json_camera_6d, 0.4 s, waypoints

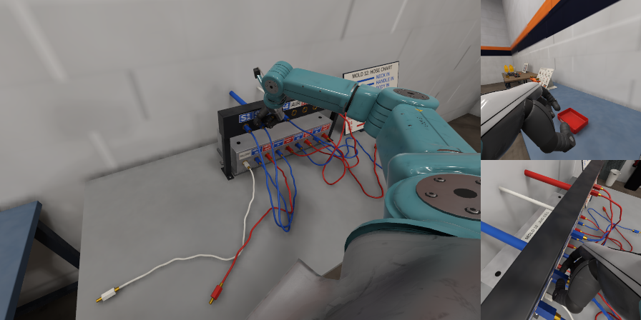R 70 -121 732, -56 50 66, 79 8 60, 3, tips 14 35 106, 18 61 109, 7 45 63. L -588 380 155, -29 9 95, 95 9 28, 17, tips 17 -25 106, 17 -70 107, 6 -44 74. Base. Head -42 42. Camera 1449, 0 -74 -67
{"right": {"position": [0.070, -0.121, 0.732], "rotation": [-0.248, -0.863, 0.440, 0.793, 0.080, 0.604], "gripper": 0.003, "thumb": [0.014, 0.035, 0.106], "index": [0.018, 0.061, 0.109], "middle": [0.007, 0.045, 0.063]}, "left": {"position": [-0.588, 0.380, 0.155], "rotation": [0.056, -0.992, 0.114, 0.955, 0.086, 0.284], "gripper": 0.017, "thumb": [0.017, -0.025, 0.106], "index": [0.017, -0.070, 0.107], "middle": [0.006, -0.044, 0.074]}, "base": [0.000, 0.000, 0.000], "head": [-0.731, 0.734]}

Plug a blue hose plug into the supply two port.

{"right": {"position": [0.069, -0.120, 0.730], "rotation": [-0.248, -0.863, 0.440, 0.793, 0.080, 0.604], "gripper": 0.006, "thumb": [0.014, 0.032, 0.106], "index": [0.018, 0.062, 0.109], "middle": [0.007, 0.045, 0.062]}, "left": {"position": [-0.588, 0.380, 0.156], "rotation": [0.055, -0.992, 0.114, 0.955, 0.086, 0.283], "gripper": 0.017, "thumb": [0.017, -0.025, 0.106], "index": [0.017, -0.070, 0.108], "middle": [0.006, -0.043, 0.074]}, "base": [0.000, 0.000, 0.000], "head": [-0.728, 0.734]}
